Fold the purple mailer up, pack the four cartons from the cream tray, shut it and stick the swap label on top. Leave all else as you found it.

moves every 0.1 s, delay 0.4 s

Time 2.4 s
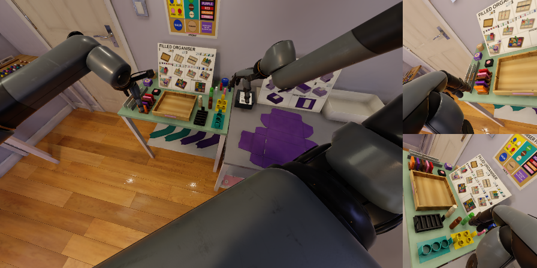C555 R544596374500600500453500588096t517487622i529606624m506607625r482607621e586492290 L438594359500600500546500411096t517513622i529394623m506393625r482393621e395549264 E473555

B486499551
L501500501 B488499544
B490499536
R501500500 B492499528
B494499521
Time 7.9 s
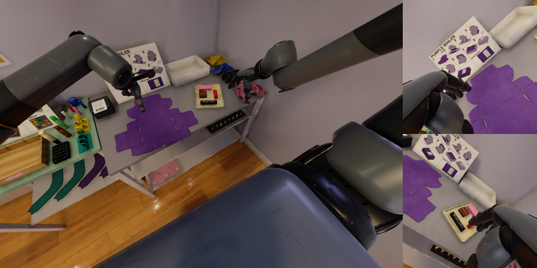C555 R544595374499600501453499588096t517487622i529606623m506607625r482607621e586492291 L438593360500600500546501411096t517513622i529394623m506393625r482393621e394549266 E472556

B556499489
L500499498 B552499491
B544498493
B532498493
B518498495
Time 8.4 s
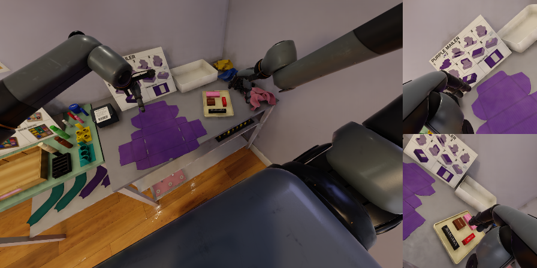C555 R545596374500600500453500588096t517487622i529606623m506607625r482607621e586492289 L438594359500600500546500411096t517513622i529394623m506393625r482393621e395549264 E472555

hold
hold
hold
hold
hold
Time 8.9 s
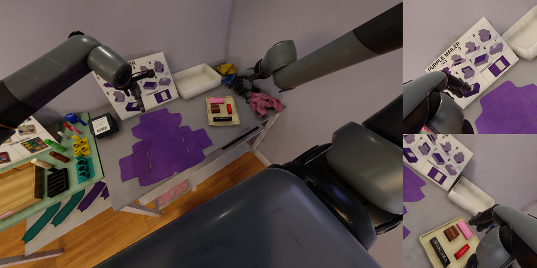C555 R545596373500600499453500588096t517487622i529606623m506607625r482607621e587492288 L438594359500600499546499411096t517513622i529394623m506393625r482393621e396549263 E473555

hold
hold
hold
hold
hold
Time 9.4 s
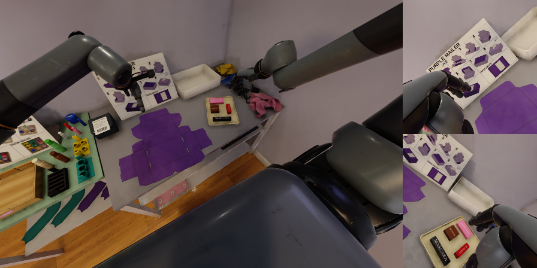C555 R545596373500600500453500588096t517487622i529606623m506607625r482607621e587492289 L438594359500600500546500411096t517513622i529394623m506393625r482393621e396549264 E473555

R499502501 L499502501 B500500500
R500507500e500507500 L500507500e500507500
R501514500e499514499 L500515500e500515500
R500521500e501522500 L500521500e500521500
R499526500e506526502 L500525500e500523500
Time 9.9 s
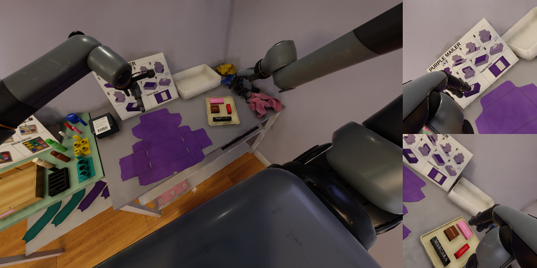C555 R544596374500600500453500588096t517487622i529606623m506607625r482607621e587492290 L438594359500600500546500411096t517513622i529394623m506393625r482393621e396549264 E472555

R499525500e505525502 L500525500e500522500
R501522500e502522501 L500522500e500521500
R500520499e501520500 L500520500e500520500
R500518499e500519500 L500519499e500519500
R500517500e499518499 L500518499e500518500
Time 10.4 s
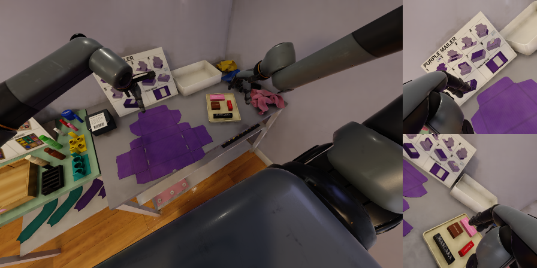C555 R545597374500600500453500588096t517487622i529606623m506607625r482607621e588494291 L438595359500600500546500411096t517513622i529394623m506393625r482393621e395550264 E472555

R500516500e496517499 L500516500e500519500
R499512500e491512497 L500512500e500517500
R500505500
hold
hold
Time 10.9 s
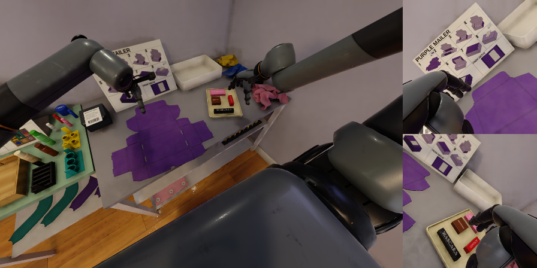C555 R545597374500600500453500588096t517487622i529606623m506607625r482607621e588493290 L438595359500600500546500411096t517513622i529394623m506393625r482393621e395550264 E472555

hold
hold
E503500
E521498
E551495
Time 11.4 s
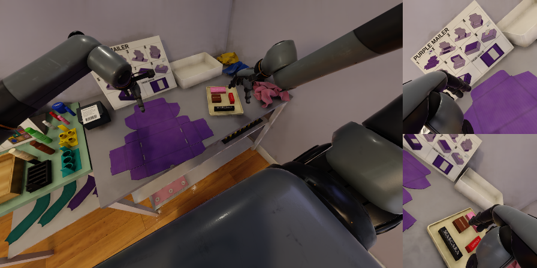C555 R545596374500600500453500588096t517487622i529606623m506607625r482607621e586492290 L438593359500600500546500411096t517513622i529394623m506393625r482393621e395549264 E472555

E579492
E593490
E585491
E557494
hold
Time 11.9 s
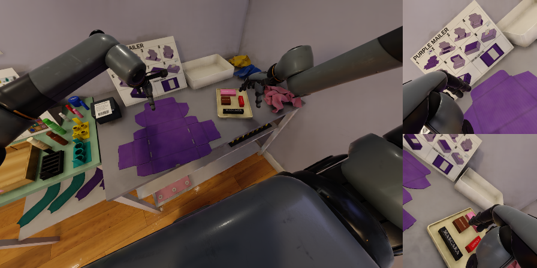C554 R568596364500600500469500595096t517487622i529606623m506607625r482607621e595492274 L461594368500600500530500405096t517513622i529394623m506393625r482393621e402549282 E482555

hold
hold
hold
hold
hold
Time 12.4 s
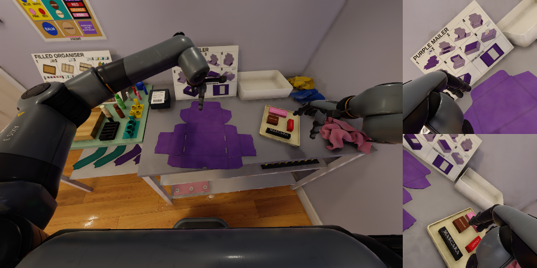C552 R605597338500600500499500600096t517487622i529606623m506607625r482607621e603493244 L503594374500600500500500400096t517513622i529394623m506393625r482393621e422550309 E500553

hold
Lm500505500r500501500
Lm500529496r502518501
Lm500553478r504547491
Li500501500m500553461r505562462
Lm500532457r503545447
Lm500511472
Lm500501489
Lm500501496r500500494
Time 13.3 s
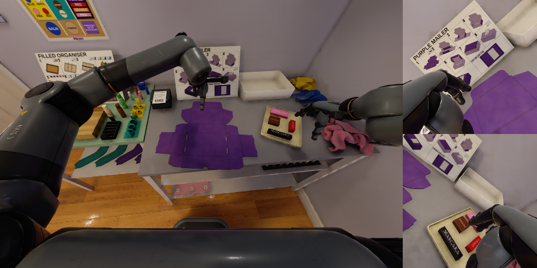C552 R605597338500600500499500600096t517487622i529606623m506607625r482607621e603493244 L504595374500600500500500400081t517513622i529394624m506436612r485428618e422550309 E500553

hold
L501500499
L503501497498500498500
L506503495497500495500
L509505492495499493500e500501500
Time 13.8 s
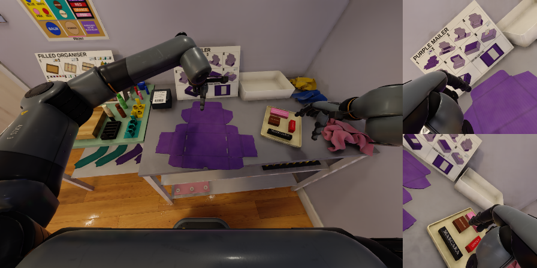C552 R605597338500600500499500600096t517487622i529606623m506607625r482607621e603493244 L504595374500600500500500400071t517513622i529395624m506456576r487460567e422550309 E500553

L512506489493499491500e500500500
L515505486491499489500e498503499
L518505483489498486500e499507499
L521504481487497484500e499507499
L523501480485496482500e499506499
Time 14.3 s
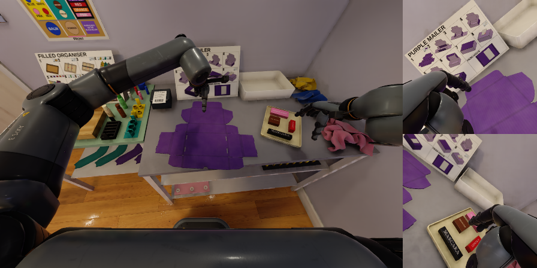C552 R605596338500600500499500600096t517487622i529606623m506607625r482607621e603493244 L507596371508599494500494400071t517513622i529395624m506457575r487460567e422551309 E500553

L525498479483495479500e497507498
L526494479481493477500e498510498
L526489480479491476500e498510498
L526484483477489475500e498509498
L524479487474487474500e497510497
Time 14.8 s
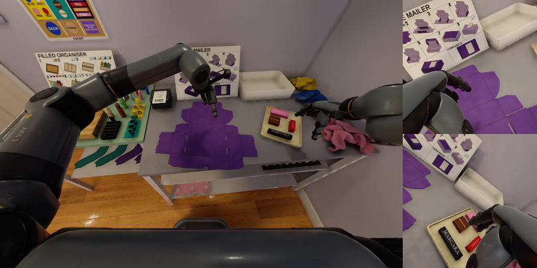C552 R605596338500600500499500600096t517487622i529606623m506607625r482607621e603493244 L520597360537589472501470405071t517513622i529395624m506457575r487460567e421554309 E500553

L522474493472486473500e496511496
L518471500470484473500e497512496
L513469508468481473500e497513496
L508468517465480473500e496513495
L501471527463479473500e497514495
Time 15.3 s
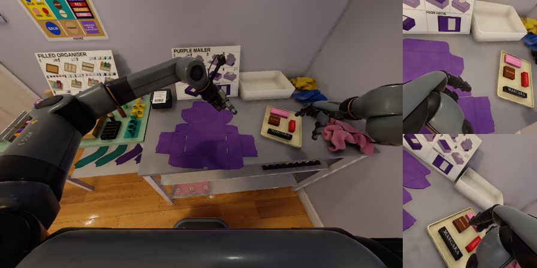C552 R605597338500600500499500600096t517487622i529606623m506607625r482607621e603493244 L535587350577544455495433426071t517513622i529395624m506457575r487460567e420559307 E500553

L493475536461477474500e496514494
L485482544459476475500e496514494
L478492549458476475500e496514494
L472501553457475475500e497515493
L467511556454474476500e498515493
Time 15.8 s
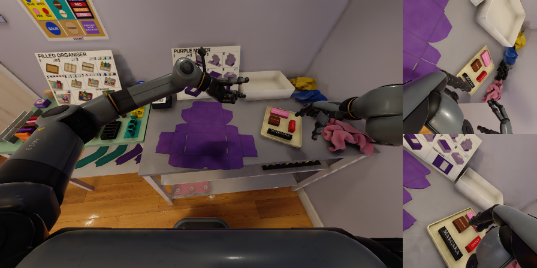C552 R605596338500600500499500600096t517487622i529606623m506607625r482607621e603493244 L541568360596476483472407475071t517513622i529395624m506457575r487460567e419565305 E500553

L463518555451474474500e499514494
L461524551448474472500e500514494
L461530545445475470500e501513495
L464536536443476467500e502513495
L468542526441477466500
